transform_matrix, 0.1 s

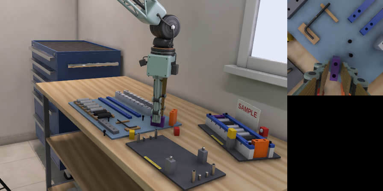R 1072 -122 53, 0 0 -100, 80 60 0, 30. Base. Camera 421 -951 429, 55 79 -27, 83 -56 6
matrix: -0.604 0.797 -0.001 1.072 0.797 0.604 -0.003 -0.122 -0.001 -0.003 -1.000 0.053; gripper: 0.030
base: 0.000 0.000 0.000

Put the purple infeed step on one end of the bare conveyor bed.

matrix: -0.604 0.797 -0.003 1.072 0.797 0.604 -0.003 -0.122 0.000 -0.004 -1.000 0.053; gripper: 0.008
